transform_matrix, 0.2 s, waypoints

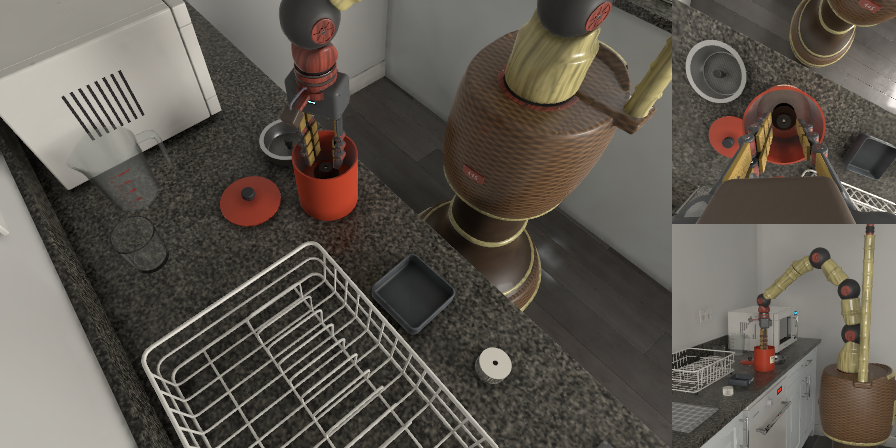R 557 -127 1045, -1 0 -100, -41 91 0, 40. Base. Camera 888 324 1666, -33 -43 -84, -75 66 -4
matrix: -0.910 -0.414 -0.012 0.557 -0.414 0.910 -0.003 -0.127 0.012 0.003 -1.000 1.045; gripper: 0.040
base: 0.000 0.000 0.000

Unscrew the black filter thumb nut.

matrix: -0.910 -0.414 -0.009 0.557 -0.414 0.910 -0.003 -0.127 0.009 0.001 -1.000 1.027
